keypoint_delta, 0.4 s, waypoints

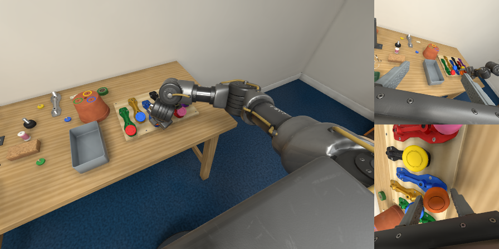R -143 575 520, -27 82 50, 67 54 -52, 58. L -530 274 69, 3 31 95, 97 -25 5, 110. Base. Camera 624, 0 76 65, 100 0 0

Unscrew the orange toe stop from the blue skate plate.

R499500500567505527434495473 L500500500 B500500500
